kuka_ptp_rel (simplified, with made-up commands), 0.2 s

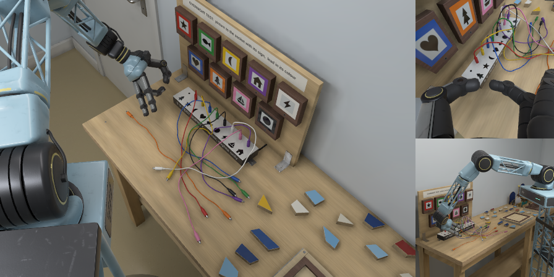R joints -6 75 -14 79 -42 55 -115, 736 -233 115, -24 -73 -64, -88 44 -16, 17, tips 0 -22 158, 30 123 159, 0 19 160, -30 125 157. Torso joints 821. Base. Camera -302 -284 1156, 60 -6 -80, -10 -99 0

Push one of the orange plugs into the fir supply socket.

PTP_REL {A1 2.46, A2 -6.20, A3 3.24, A4 7.31, A5 2.16, A6 -9.92, A7 2.38}
GRIP(17.0)
